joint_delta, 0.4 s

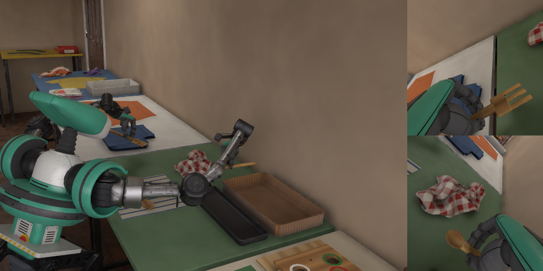R joints 104 52 -43 62 91 -94 -49, 673 -380 77, 6 -4 -100, 56 83 0, 12, tips 15 32 124, 23 59 125, 6 59 125, -10 42 56, -22 42 51. L joints 120 46 -69 107 65 -91 56, 625 138 106, 7 0 -100, -100 0 -7, 12, tips 15 -32 125, 25 -58 126, 7 -59 125, -10 -43 56, -22 -41 51. Torso joints 54. Base. Camera -726 -1144 768, 79 51 -33, 55 -84 3

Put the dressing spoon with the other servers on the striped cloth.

R451574492737464581793488t502515495i499493498m500493497r499502499l500500500 L499500499500499501500488t503483495i498510496m499507497r500500500l500500500 B500500500
